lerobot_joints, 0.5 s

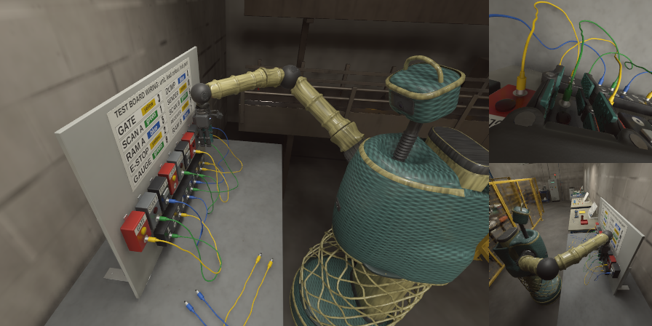R joints 128 37 59 86 -59 -89 41, 801 -224 248, -4 0 -100, 2 100 0, 33. Torso joints 486. Base. Camera 539 746 831, 6 -81 -58, -100 -10 2
{"j1.pos": 128.2, "j2.pos": 36.9, "j3.pos": 58.9, "j4.pos": 86.3, "j5.pos": -58.6, "j6.pos": -88.6, "j7.pos": 41.3, "grip.pos": 30, "t1.pos": 486.4, "forward.pos": 0.0, "left.pos": 0.0, "turn_left.pos": 0.0}

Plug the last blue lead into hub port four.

{"j1.pos": 129.1, "j2.pos": 36.3, "j3.pos": 59.0, "j4.pos": 86.8, "j5.pos": -57.7, "j6.pos": -89.0, "j7.pos": 42.3, "grip.pos": 30, "t1.pos": 486.4, "forward.pos": 0.1, "left.pos": 0.1, "turn_left.pos": 0.0}
